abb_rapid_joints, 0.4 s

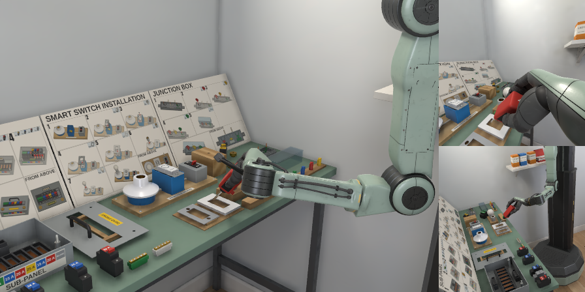R joints -12 -11 111 -72 -95 124, 458 -167 954, 51 -54 -67, -40 -84 37, 35, tips 17 26 148, 31 79 150, 8 82 148, -13 51 68. Torso joints 721. Base. Camera 292 1089 1518, 16 -92 -35, -98 -17 2
MoveAbsJ [-11.8,-10.9,110.6,-72.3,-94.8,123.8], vmax, fine, tool0;
g_MoveTo 35.3;
Set_thumb [17.4,26.0,148.3];
Set_index [31.2,79.4,149.5];
Set_middle [8.2,81.6,148.3];
Set_ring [-13.5,51.3,67.6];
Set_torso [721.4];
Set_base [0.0,0.0,0.0];

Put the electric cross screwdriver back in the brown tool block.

MoveAbsJ [-10.0,-9.4,104.4,-73.5,-91.2,128.9], vmax, fine, tool0;
g_MoveTo 20.3;
Set_thumb [24.4,71.5,131.3];
Set_index [27.6,59.7,142.4];
Set_middle [6.7,62.7,141.3];
Set_ring [-13.4,50.5,68.1];
